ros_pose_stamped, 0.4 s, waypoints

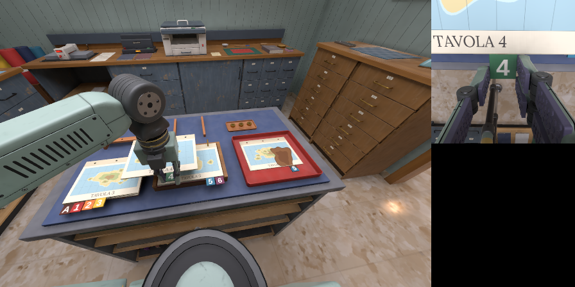R 485 83 984, 0 0 -100, 1 -100 0, 29. Base. Camera 236 -13 1350, 70 -11 -71, -16 -99 0
pose: {position: {x: 0.4849, y: 0.0829, z: 0.9842}, orientation: {x: -1.000, y: -0.004, z: 0.001, w: 0.002}}
gripper: {position: 0.0293}
base: {forward: 0.0000, left: 0.0000, turn_left: 0.000}

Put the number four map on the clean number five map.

pose: {position: {x: 0.4892, y: -0.0001, z: 0.9718}, orientation: {x: -1.000, y: -0.004, z: -0.002, w: -0.003}}
gripper: {position: 0.0196}
